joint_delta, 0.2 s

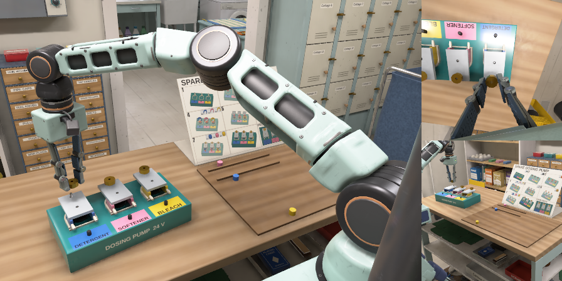R joints -14 63 51 53 -45 80 -153, 571 373 154, 0 0 -100, -44 90 0, 27. Torso joints 344. Base. Camera -201 415 635, 78 -42 -46, -46 -89 3

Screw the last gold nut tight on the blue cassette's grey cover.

R499506496508498488505489 B500500500
